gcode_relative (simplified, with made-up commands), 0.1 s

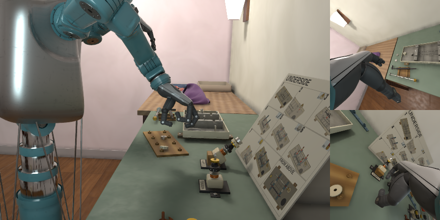R 223 -540 104, -16 -10 -98, 54 -84 0, 23, tips 17 20 106, 17 73 108, 7 43 74. L 463 -91 348, 0 0 -100, -100 0 0, 96, tips 15 12 123, 21 -106 124, 4 -106 125. Base. Camera -416 -1132 332, 69 70 -19, 72 -70 2

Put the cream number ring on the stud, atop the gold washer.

T1 G91 G1 X6.6 Y20.7 Z-9.3 A-0.5 B0.9 C-2.6 S22.5
